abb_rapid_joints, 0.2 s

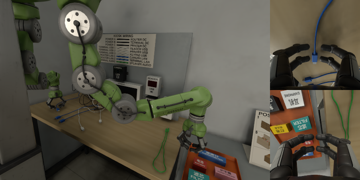R joints 57 6 30 71 133 133 -5, 339 -574 922, 5 0 -100, 17 99 0, 3, tips 19 -9 131, 18 10 130, -18 9 131, -18 -9 130. L joints 44 -34 71 53 144 113 -102, 319 421 863, -2 -5 -100, 94 -35 0, 26, tips 18 21 131, 18 -21 131, -18 -21 131, -18 21 130. Torso joints 816. Base. Camera -247 -581 1336, 85 46 -28, 49 -87 6
T_ROB_R: MoveAbsJ [56.7,6.2,29.6,71.1,133.1,133.1,-5.4], vmax, fine, tool0;
T_ROB_R: g_MoveTo 3.0;
T_ROB_R: Set_thumb [18.7,-9.3,130.7];
T_ROB_R: Set_index [18.4,9.7,130.1];
T_ROB_R: Set_middle [-18.4,9.5,130.6];
T_ROB_R: Set_ring [-18.4,-9.4,130.5];
T_ROB_L: MoveAbsJ [44.3,-34.5,71.3,53.2,144.1,113.5,-102.2], vmax, fine, tool0;
T_ROB_L: g_MoveTo 26.4;
T_ROB_L: Set_thumb [18.2,21.4,130.8];
T_ROB_L: Set_index [18.4,-21.0,130.7];
T_ROB_L: Set_middle [-18.4,-20.6,130.7];
T_ROB_L: Set_ring [-18.4,20.9,130.4];
Set_torso [816.0];
Set_base [0.0,0.0,0.0];

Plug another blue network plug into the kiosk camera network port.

T_ROB_R: MoveAbsJ [56.7,6.2,29.6,71.1,133.1,133.1,-5.3], vmax, fine, tool0;
T_ROB_R: g_MoveTo 2.6;
T_ROB_R: Set_thumb [18.7,-9.6,130.4];
T_ROB_R: Set_index [18.4,9.9,130.3];
T_ROB_R: Set_middle [-18.4,9.0,130.3];
T_ROB_R: Set_ring [-18.4,-9.7,130.3];
T_ROB_L: MoveAbsJ [44.2,-33.8,69.1,53.0,145.4,111.1,-100.9], vmax, fine, tool0;
T_ROB_L: Set_index [18.4,-21.1,130.7];
T_ROB_L: Set_middle [-18.4,-21.0,131.2];
T_ROB_L: Set_ring [-18.4,21.0,130.3];
Set_base [0.1,0.0,0.0];
